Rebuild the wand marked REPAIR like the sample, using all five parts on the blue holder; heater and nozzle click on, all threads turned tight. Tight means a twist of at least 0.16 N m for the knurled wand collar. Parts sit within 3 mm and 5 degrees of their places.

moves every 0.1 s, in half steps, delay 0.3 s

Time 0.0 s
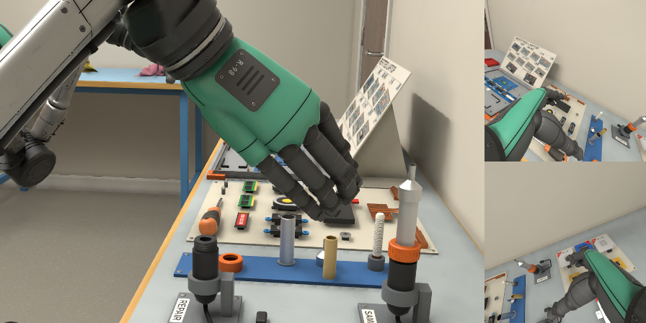C515 R511530379523566571577532445096t515488623i521606624m504606625r487607622l472604602e433543310 L480529512553558438423503436096t515512623i521394624m504394625r487393622l472396602e391575536

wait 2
Li501500500r500511501l500502501
Li502500500m501500500r500542494l502524507
Lm502500500r502564467l506554496
Lr503552448l507561468
Li501500500r502524456l504538454
Ll502512463
Lr500500495l500500483
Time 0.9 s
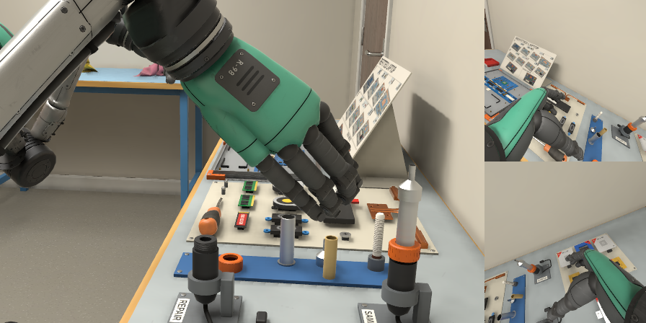C515 R511530379523566571577532445096t515488623i521606624m504606625r487607622l472604602e433543310 L480529512553558438423503436096t515512623i523395624m505394625r488449603l476437606e391575536

Li500502501r500499495l501500494
L513504494503508497500t500494501i500509501m500506500
R499500498 L534512488508522493500t500489501i500514501m500512500
R501500496500498500500 L559522476515536487500t500489501i500512500m500512500
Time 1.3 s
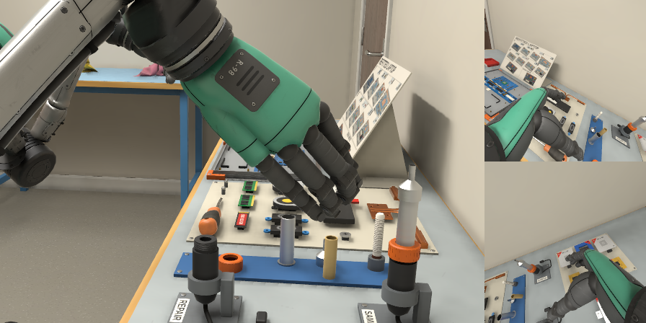C515 R511530379523566571577532445096t515488623i521606624m504606625r487607622l472604602e433543310 L480529512553558438423503436096t515512623i524395624m506394625r490461570l478461561e391575536

R501498496500496500500 L579530465522548483500t500487500i500510499m500512500
R502500493500494500500 L589534456526552484500t500487500i500511500m500512500
R501500489500492500500 L592532451528552483500t500487500i500512500m500512500
R500500487500492500500 L587530450528550483500t500487500i500513500m500512500
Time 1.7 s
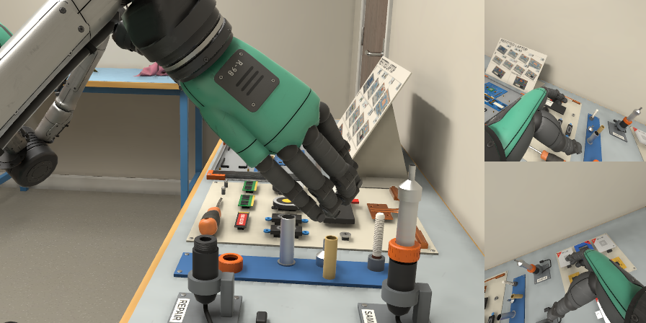C515 R511530379522566572578532446096t515488623i521606624m504606625r487607622l472604602e433543310 L489532508544560434413512453079t515501624i524409625m506406625r490460566l479461559e395574537

R500498487500490500500 L581528450529544485500t500489500i500512500m500512500
R500498485500490500500 L577528449529540487500t500490500i500505500m500511500
R502500485500490500500 L574526448531536486500t500493500i500504500m500505500e589476483
R502500485500490500500 L577528443536536487500t500498500m501504500
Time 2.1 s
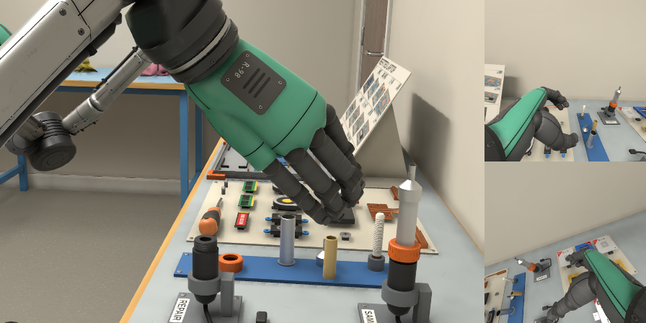C515 R511530377517566573581532451096t515488623i521606624m504606625r487607622l472604602e431543309 L509540497524572435404529496044t515484624i524426625m506423625r490460566l479461559e407564542

R502500485500488500500 L579530436540536486500t500501500i500501500m501501500
R502498485500488500500 L580532432544536487500t501490498i500506499m500507498r500500498l500500499
R502500485500490500500 L578536428548534487500t500498500i500501500m500501500r500501500l500499500
R500500487502490499500 L576540429554530486500t501490498i500505499m500505499r500500499l500500499
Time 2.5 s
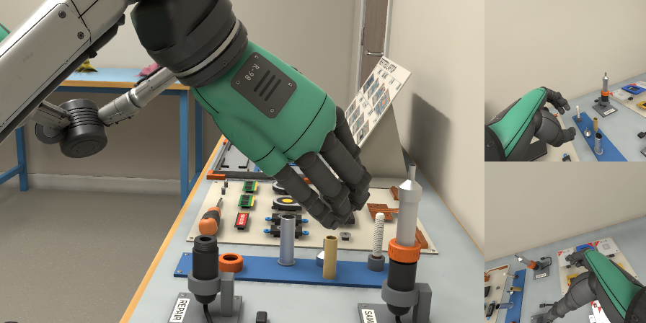C515 R511530374513566574584532457096t515488623i521606624m504606625r487607622l472604602e429542308 L522546488516584447409533525034t515478624i524430625m506429625r490460566l479461559e427560536

R500500487502492499500 L573544430558526484500t499503501i500498501m500497501r500500501l500500501
R499498490500492500500 L565550432562522483500
R500498492 L558558436566516482500
R499498496500496500500 L547556448559512482500m500499500
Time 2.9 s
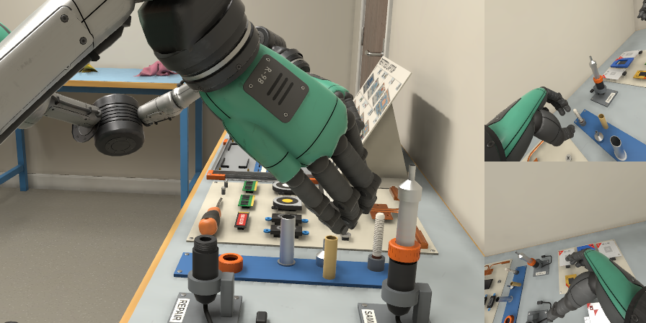C515 R511530371507566575587532464096t515488623i521606624m504606625r487607622l472604602e428543307 L539555475514596477421525556023t516471623i524433625m506433625r490460566l479461559e446554522

R499500496 L532546461548508485500t500501500
R499500498500498500500 L518528478530504489500
hold
L499500498503500497500
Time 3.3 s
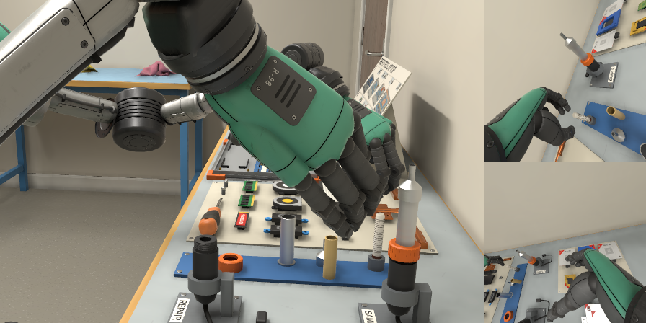C515 R511530370504566575589532467096t515488623i521606624m504606625r487607622l472604602e428542307 L551567465523596516430504571030t515476625i524431626m506430625r490460566l478461560e455550511

hold
Lt500499500i500502500
L500510500t500495500i500507500m500505500
L502528501
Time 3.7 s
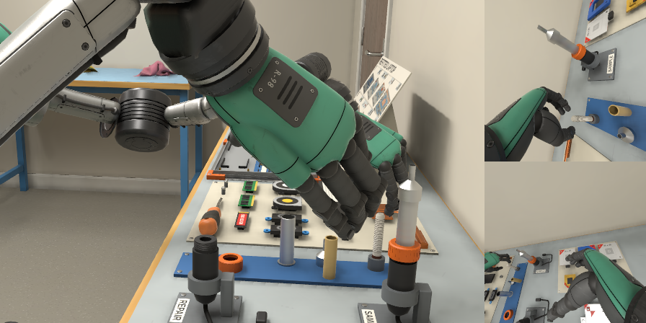C515 R511530369504566575589532467096t515488623i521606624m504606625r487607622l472604602e428542307 L552569464526593525431500572030t515476624i524431626m506430625r490460566l478461560e456550510

L502538501500498500500t500495500i500507499m500505500
L500538500t500495500i500507499m500505500
L498526501t500496500i500506500m500505500
L500510500t500496500m500505500
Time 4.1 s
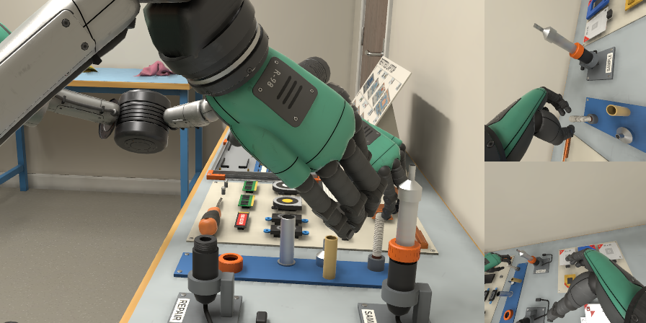C515 R511530369504566575589532467096t515488623i521606624m504606625r487607622l472604602e428543307 L553573464526593526430500572021t515472624i524437626m506434625r490460566l478461560e455552510

Lt500495500i500505500m500505500
Lt500495500i500506500m500505500
Lt500499500i500506500m500505500
Lt501494498i499503499m500502499r500500499
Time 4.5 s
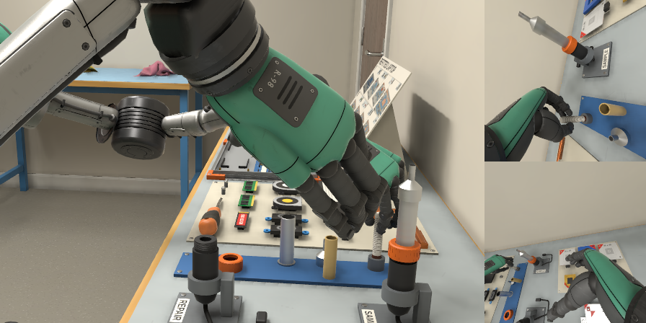C515 R511530369504566575589532467096t515488623i521606624m504606625r487607622l472604602e428542307 L553577464526593526430500571010t515467624i524443626m506440625r490460566l478461560e454554510

Lt501486495i498505497m499505497r500500497l501500498
Lt502477491i498507495m499508495
Lt502481493i498506496m499507496r500500497l501500497
L498484501t502486495r500500497l501500497
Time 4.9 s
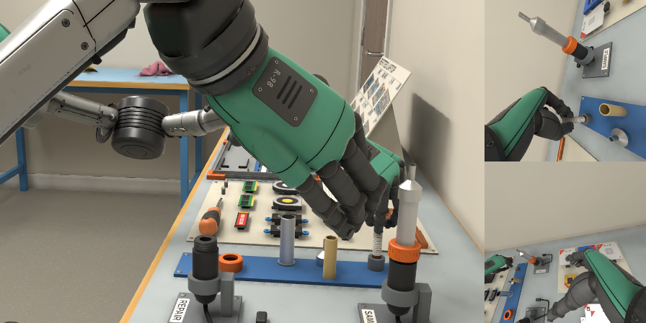C515 R511530369504566575589532467096t515488623i521606624m504606625r487607622l472604602e428543307 L553577464526593526430500571006t515466625i524447626m506443626r490460565l479461559e454554510

L498458501m500508496r500500497
L495428497500502500500r500500497l500500498
L485408492500504500500t501487495r500500497l500500498
L463410480501508502500t501486495i499507497l500500498
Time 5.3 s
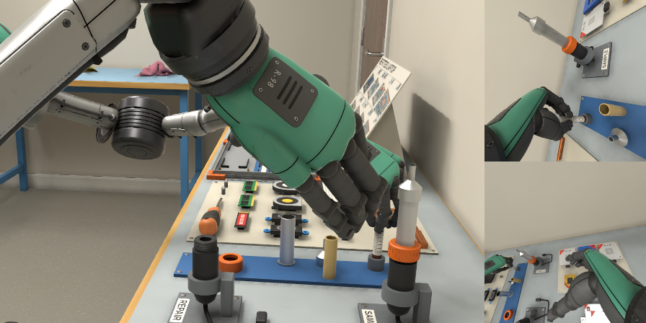C515 R511530369504566575589532467096t515488623i521606624m504606625r487607622l472604602e428543307 L552575464526593526430500571004t515463624i523447625m505442625r490460562l479461556e455552510

L440428468499514502500m500509496r500499497l500499498
L423448459499518502500t501484495i498508497l500499498
L411466454499520502500t501482493i498508497m500510495e488502522
L406476453497522505500t501481493m500511495r500499499l500499499e488504522
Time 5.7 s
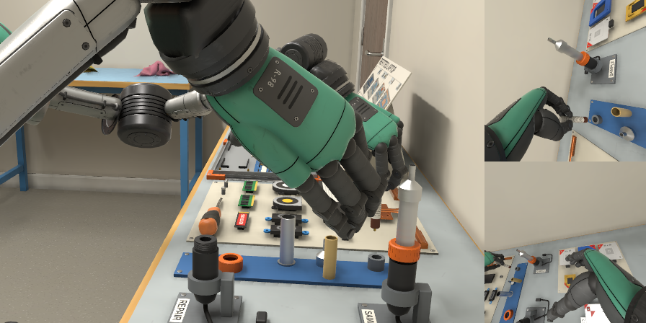C515 R511530369504566575589532467096t515488623i521606624m504606625r487607622l472604602e428542307 L547558461527593525433500574004t515463624i524447625m506442625r490460559l479461553e456547511

L406480451497522505500i498509496l500499499
L405480450497522505500t501482493r500499499l500499499
L405480450499522504500
L405484450499520504500
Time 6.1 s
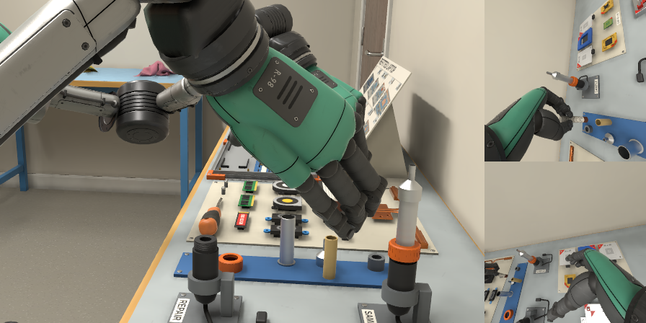C515 R511530369504566575589532467096t515488623i521606624m504606625r487607622l472604602e428543307 L529551451529594519445500584003t515463624i524447625m507442625r490459557l478459552e454548515

L405490450497518505500i498508497r499498499
L405500450497514505500
L405508450499510502500
L417514454
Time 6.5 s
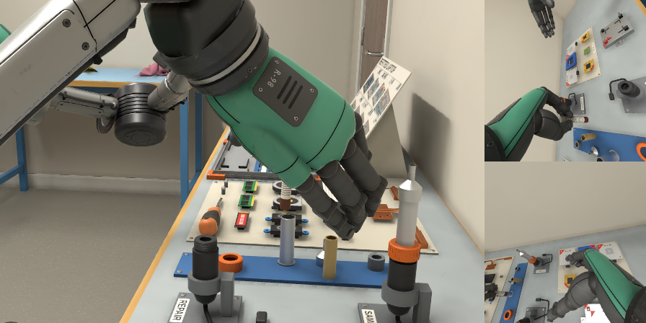C515 R511530369504566575589532467096t515488623i521606624m504606625r487607622l472604602e428543307 L510547440530594514458500591003t515463624i524448625m507442625r490458556l478459551e454549514

L435514465
L460510479
L483504491
hold
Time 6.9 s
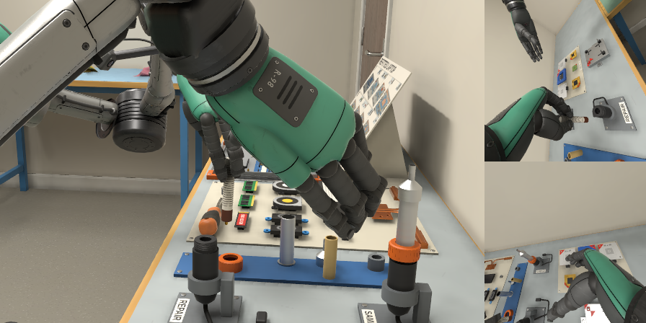C515 R511530369504566575589532467096t515488623i521606624m504606625r487607622l472604602e428543307 L490549429530595512463500593003t515463624i524448625m507442625r490457556l478459551e454552512

hold
L498504499499502496500
L496508495500502492500
L497510497500500494500
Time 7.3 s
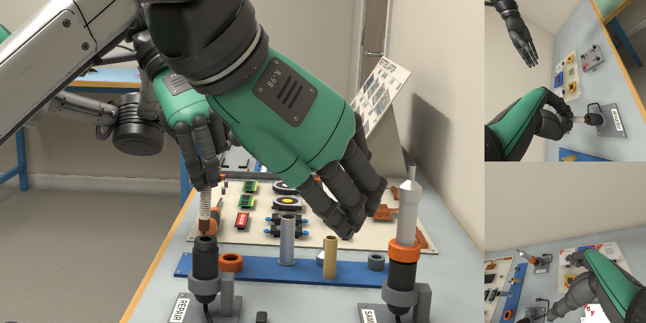C515 R511530369504566575589532467096t515488623i521606624m504606625r487607622l472604602e428543307 L488550428529595512463500593003t515463624i524448625m507442625r490457556l478459551e454552512

L498510499i497507497m498512494
L500510500
L500510500
L500510500
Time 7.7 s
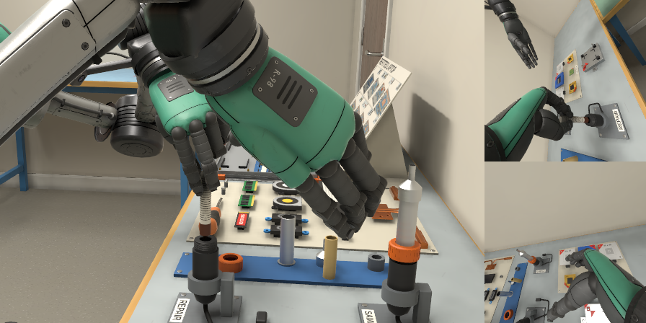C515 R511530369504566575589532467096t515488623i521606624m504606625r487607622l472604602e428543307 L488552427533594511464501593003t515463624i524448625m507442625r490457556l478459551e453554512

L498508501
L500508500500500500500
hold
hold
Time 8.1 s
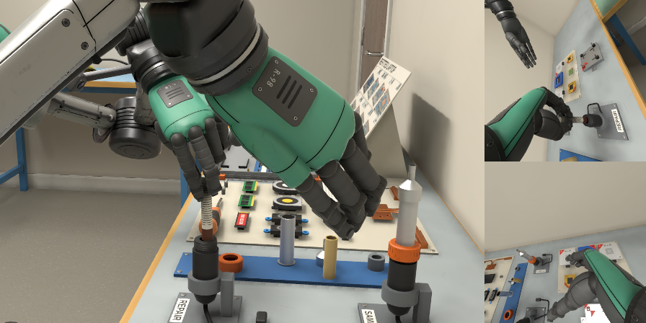C515 R511530369504566575589532467096t515488623i521606624m504606625r487607622l472604602e428543307 L488553427533594511464502593003t515463624i523447625m505443625r490457556l478459551e452554513

hold
L500504500502500506500
L500498500503500510500
L502496499
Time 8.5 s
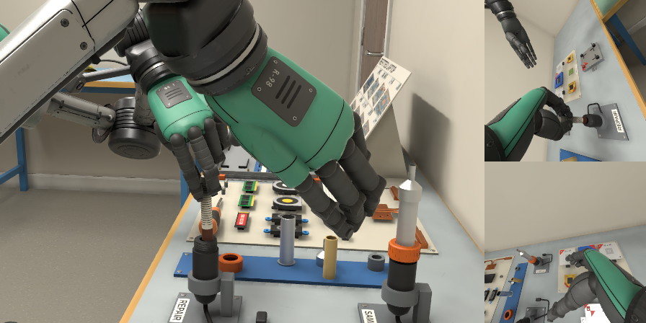C515 R511530369504566575589532467096t515488623i521606624m504606625r487607622l472604602e428543307 L488553427534594511464502593003t515463624i523448625m505443625r490457556l478459551e452555513

L502494499
hold
L498496501
hold
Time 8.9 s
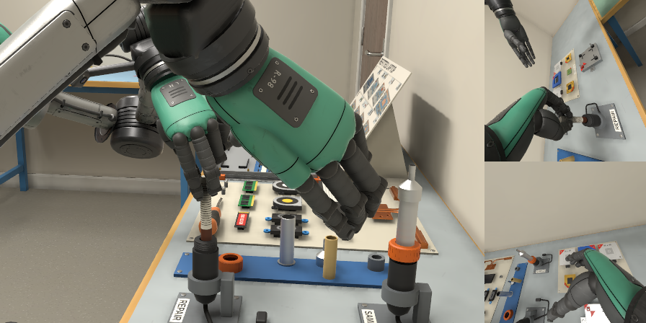C515 R511530369504566575589532467096t515488623i521606624m504606625r487607622l472604602e428543307 L488553427530595512464499593003t515463624i523448625m505443625r490457556l478459551e454554512

Lt500482493
hold
L500498500501500504500
L500498500503498503500
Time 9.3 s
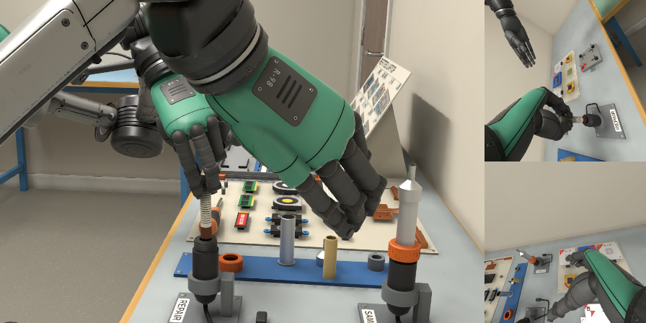C515 R511530369504566575589532467096t515488623i521606624m504606625r487607622l472604602e428543307 L488552427530595512464499593003t515463624i523448625m505443625r490457556l478459551e454553512

L500500500
L500504500501500502500
L500504500
L500506500
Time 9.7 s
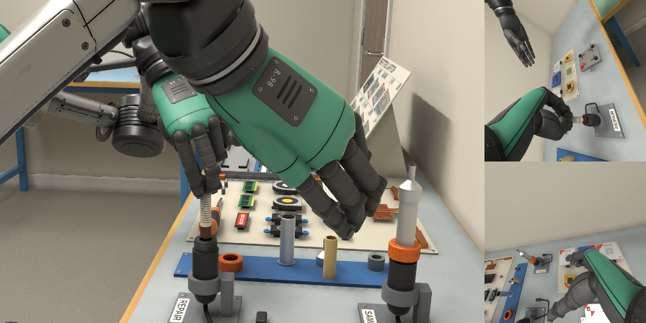C515 R511530369504566575589532467096t515488623i521606624m504606625r487607622l472604602e428543307 L488553427528595514463497593003t515463624i523448625m505442625r490457556l478459551e454553511

L500506500
L498506501
L498504501
Lt499482493i499507497
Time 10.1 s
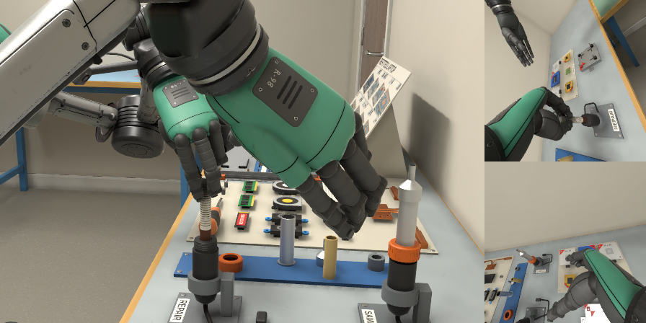C515 R511530369504566575589532467096t515488623i521606624m504606625r487607622l472604602e428543307 L488554427527595513463497593003t515463624i523448625m505442625r490457556l478459551e454554511

hold
hold
L500508500
L500516500t498486495i499504499m501510495
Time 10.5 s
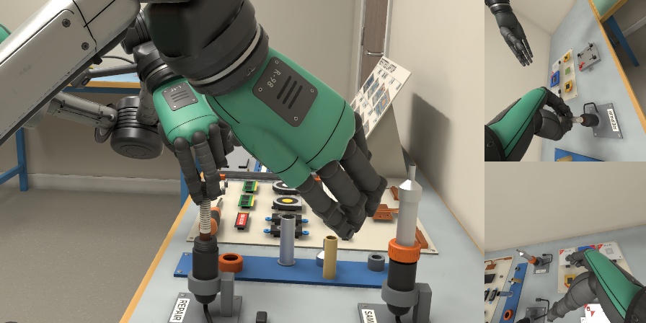C515 R511530369504566575589532467096t515488623i521606624m504606625r487607622l472604602e428543307 L488554427527595513463497593002t515463624i523448625m505442625r490457556l478459551e454554511

L500520500498500501500t498489496i499502499m501509495
L498518501
L498524501501500502500t499486495i499502499m500510495
L501530502t501483494i499502499m499511495
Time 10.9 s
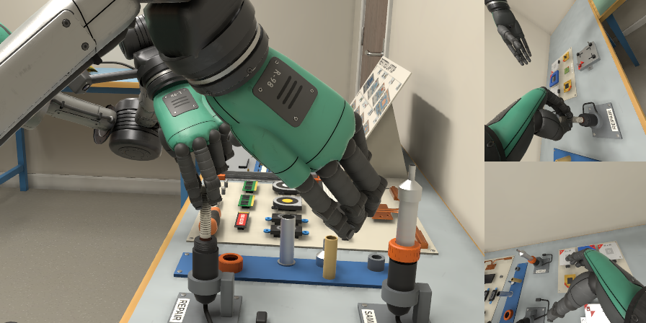C515 R511530369504566575589532467096t515488623i521606624m504606625r487607622l472604602e428543307 L488556427528595513463498593003t514463624i523449624m506442625r490457556l478459551e453555512

L502528501t505480493i499506498m499510497
hold
L501518502
L502508501
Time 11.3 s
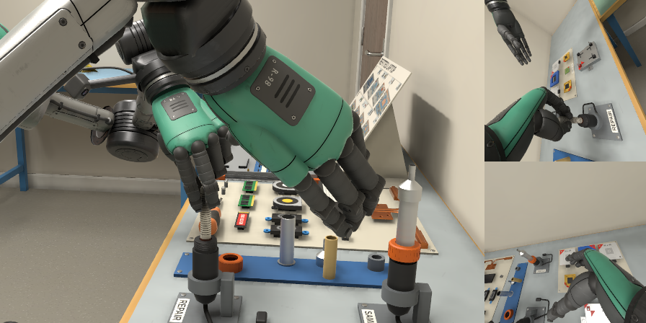C515 R510530369504566575589532467096t515488623i521606624m504606625r487607622l472604602e428543307 L488558427528595512463499593002t512463623i523451624m505442624r490457556l478459551e452556512

L502498499
L502492499
R500498500
hold
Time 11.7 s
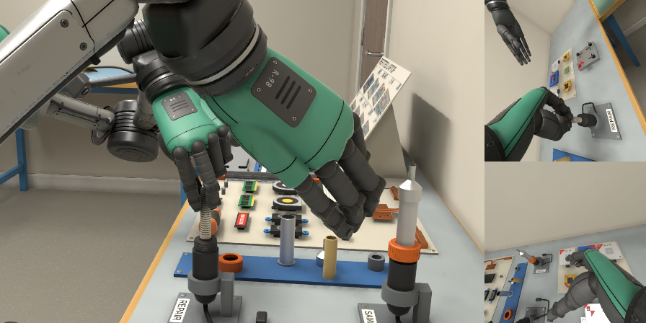C515 R511530369504566575589532467096t515488623i521606624m504606625r487607622l472604602e428543307 L488557427527595513463498593001t513463624i523452624m505441625r490457556l478459551e452556512

hold
hold
Lt502485495m500510496
Lt501495499i499501500m500503499
Lt500501500i500499500m500499500
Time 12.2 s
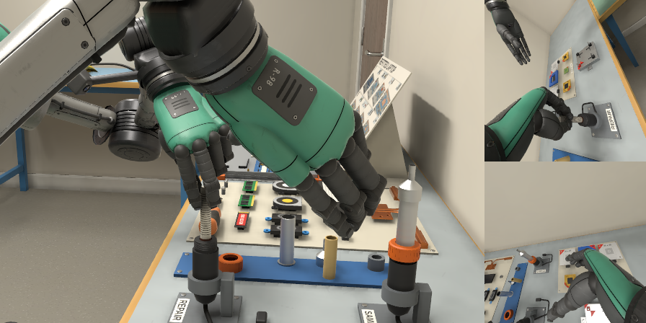C515 R511530369504566575589532467096t515488623i521606624m504606625r487607622l472604602e428543307 L488557427527595513463497593003t513464624i523451624m505440626r490457556l478459551e453555512

Lt500501500i500498500
Lt500501500i500497500m500498500
L500500500t500502499i500497500m500498500
Lt500503499i501495500m500496500
hold
L502496499i501495501m500499500
L502476499t501507501i500487501m500495500r500502504l500500503
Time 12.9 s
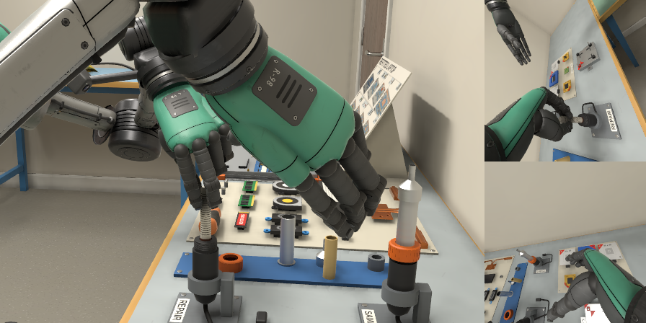C515 R511530369504566575589532467096t515488623i521606624m504606625r487607622l472604602e428543307 L488557427527595513463498593008t513466624i523448623m505437626r490457556l478459551e453555512

L503452503t501511501i500483502m500490500l500501503
L519436513499496498500t501510501i500486501m501492500r500502507l501502506
L539436524501490498500r500500504l501501504
L561470534501484498500i500497500r500500504l500500503
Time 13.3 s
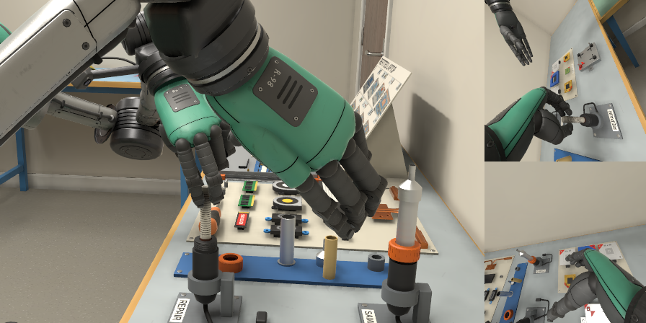C515 R511530369504566575589532467096t515488623i521606624m504606625r487607622l472604602e428543307 L488550427527595513463498593029t514475624i524432625m506429626r490459559l478459554e454553511

L574512542501482498500l500500502
L577542547501482498500r500500502
L577550546501482496500r500500502
L574554544501482496500l501500501
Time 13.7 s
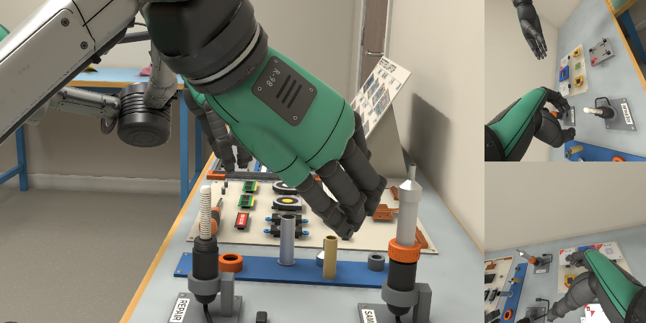C515 R511530369504566575589532467096t515488623i521606624m504606625r487607622l472604602e428543307 L499545434527595516454498589036t514479624i524428625m506427626r490459564l478460557e456548512

L574554542501482496500t501500500r500501501
L574556542501484496500
L571558541499486496500
L564562539499488496500
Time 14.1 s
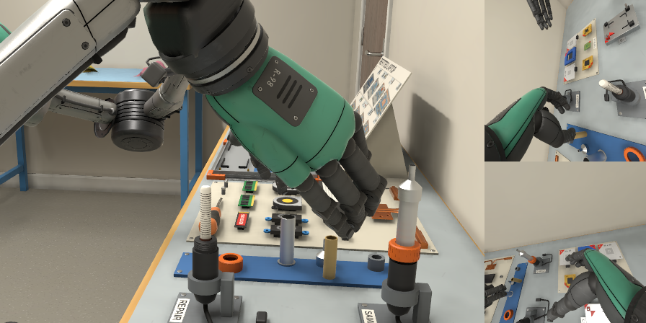C515 R511530369504566575589532467096t515488623i521606624m504606625r487607622l472604602e428543307 L517558445526594521442498581037t515479624i524427625m506427626r490459566l479460559e452552516

L557566535501492496500
L546560528501496498500
L531548520
L515526508
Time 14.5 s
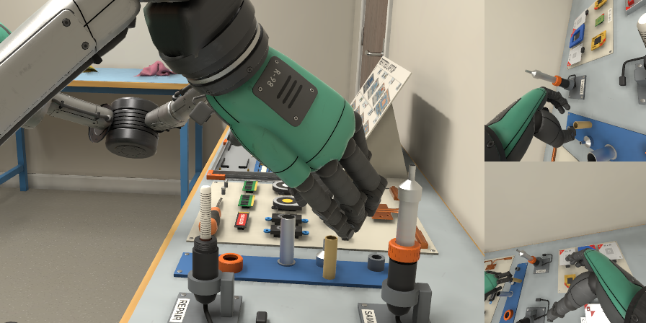C515 R511530369504566575589532467096t515488623i521606624m504606625r487607622l472604602e428543307 L529569452526594522436500577037t515479625i524427625m506427626r490460566l479460559e449556517

hold
hold
hold
hold
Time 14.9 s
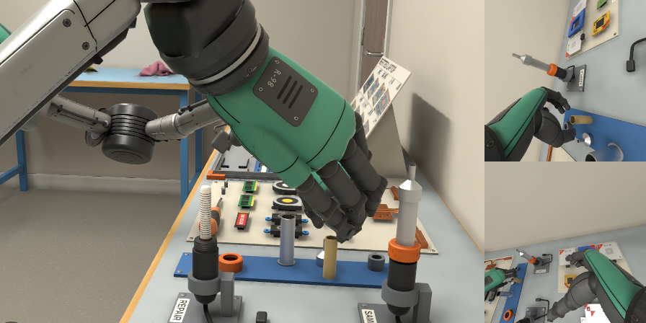C515 R511530369504566575589532467096t515488623i521606624m504606625r487607622l472604602e428543307 L534576455526594523436499577037t515479625i524427625m506427626r490460566l479460559e448558517

L501514502499498498500t500497500i500503500m500504500
L501528504t500495500i500505500m500506500e492506507
L501534502t500495500i500505500m500506500
L500528500t500495500i500505500m500506500
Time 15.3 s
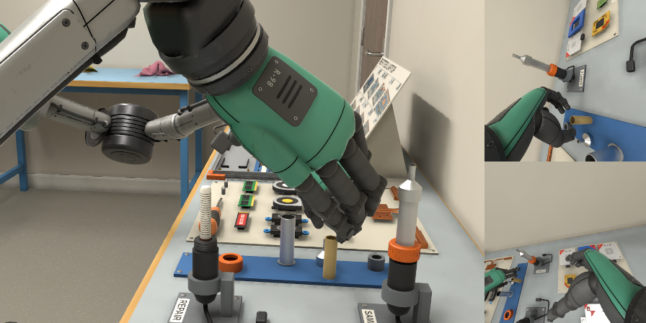C515 R511530369504566575589532467096t515488623i521606624m504606625r487607622l472604602e428543307 L534577455527594523435500576036t515479625i524428625m506428626r490460566l479460559e448559517

L498518499498500501500t500495500i500505500m500506500
Lt500495500i500505500m500506500
L500498500t500496500i500505500m500506500
Lt500496500i500505500m500506500
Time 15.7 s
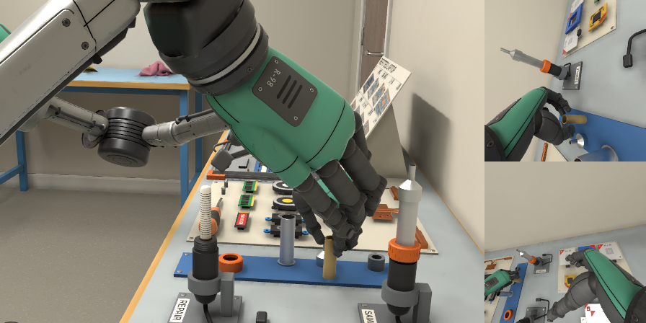C515 R511530369504566575589532467096t515488623i521606624m504606625r487607622l472604602e428543307 L534583455527594523435500576022t515472625i524435625m506436626r490460566l479460559e446560518

Lt499500500i500505500m500502499
Li500506500
Li500506500
Lt500497499i500501499m500501499
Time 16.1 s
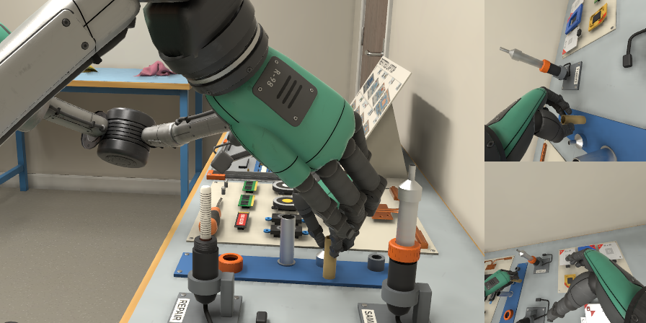C515 R511530369504566575589532467096t515488623i521606624m504606625r487607622l472604602e428543307 L534583455527594522435501576014t515470625i524441626m507440626r490460566l479460559e446560518

L500496500t501491498i499501499m500503499
L500476500t502487496i499503498m500505498r500500497l500500497
L498450499t501488497
L480430489500504500500t501490497i499505498m499506498r500500497l501500497
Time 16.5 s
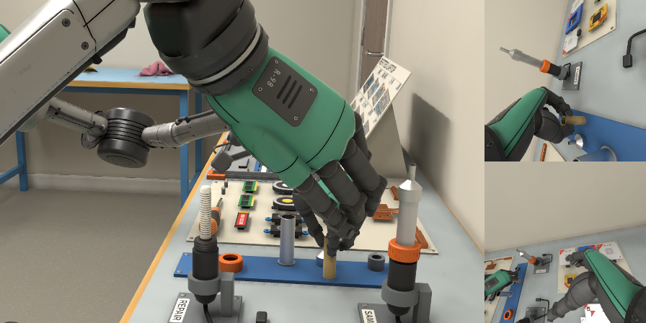C515 R511530369504566575589532467096t515488623i521606624m504606625r487607622l472604602e428543307 L534583455527594522435501576013t515470625i524443625m507441625r490460566l479460559e446560518

L462422478501510502500t501491498r500500497l501499498
L446422468501514502500l501499498
L436428463499516502500t501489497i498506498r500500497l500500498
L431432460499516504500t501487496m500506497r500499497l500500498
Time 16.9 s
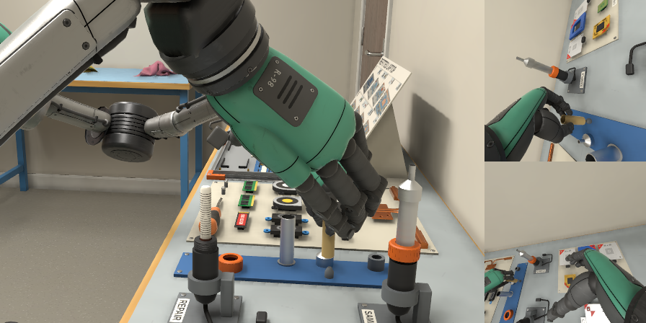C515 R511530369504566575589532467096t515488623i521606624m504606625r487607622l472604602e428543307 L530570453527594521437500578011t515468624i524443625m506441625r490460562l479460556e449556518

L433432460499516504500t501486496m500507497l500500498
L433432458499516504500r500499497l500499498
L433432460499516504500i499507498r500499498l500499498
L433430460499516504500
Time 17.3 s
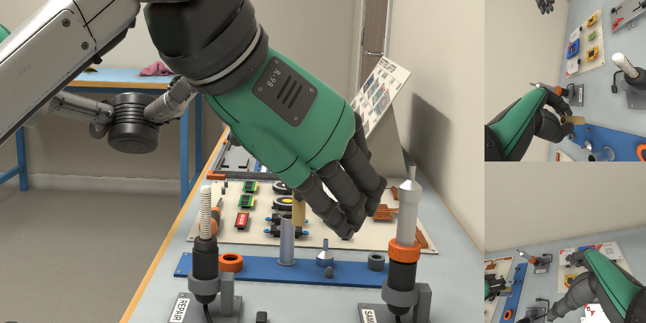C515 R511530369504566575589532467096t515488623i521606624m504606625r487607622l472604602e428543307 L516555444528594517447500585011t515468624i523443625m506442625r490459559l479460553e451552516

L431432460499516504500
L428442457499516502500i499506498r500499499e520470477
L428458457499514502500
L439486464499510502500
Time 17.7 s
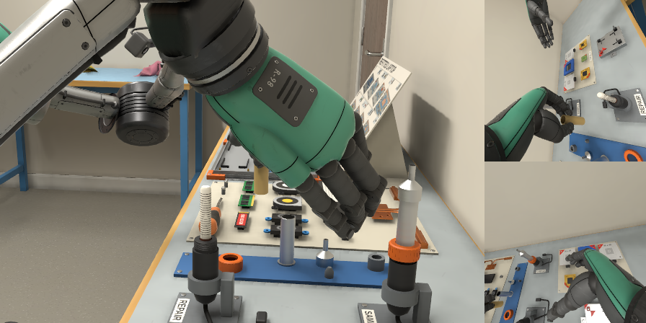C515 R511530369504566575589532467096t515488623i521606624m504606625r487607622l472604602e428543307 L500539434527595513459499591011t515468624i524443625m506442625r490458557l478459551e456546512

L454510472
L474514485
L492506494
hold
